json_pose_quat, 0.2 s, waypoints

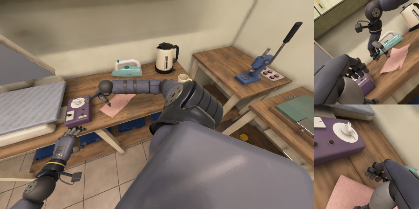R 583 -317 65, 5 0 -100, 96 -27 4, 70, tips 15 4 124, 21 89 126, 4 89 125, -13 90 121, -28 92 108. L 502 -77 90, 29 -58 -77, -35 68 -64, 60, tips 15 -9 124, 21 -84 125, 4 -84 125, -12 -85 121, -28 -87 109. Camera 82 -66 618, 25 -54 -80, -91 -42 0
{"right": {"position": [0.583, -0.317, 0.065], "rotation": [0.015, 0.796, 0.605, 0.017], "gripper": 0.070, "thumb": [0.015, 0.004, 0.124], "index": [0.021, 0.089, 0.126], "middle": [0.004, 0.089, 0.125], "ring": [-0.013, 0.090, 0.121], "little": [-0.028, 0.092, 0.108]}, "left": {"position": [0.502, -0.077, 0.090], "rotation": [0.078, -0.218, 0.914, -0.333], "gripper": 0.060, "thumb": [0.015, -0.009, 0.124], "index": [0.021, -0.084, 0.125], "middle": [0.004, -0.084, 0.125], "ring": [-0.012, -0.085, 0.121], "little": [-0.028, -0.087, 0.109]}}

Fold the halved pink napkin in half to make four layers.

{"right": {"position": [0.584, -0.316, 0.058], "rotation": [0.002, 0.807, 0.591, 0.000], "little": [-0.028, 0.091, 0.108]}, "left": {"position": [0.506, -0.050, 0.091], "rotation": [0.066, -0.177, 0.918, -0.348], "index": [0.021, -0.085, 0.125], "little": [-0.027, -0.087, 0.109]}}
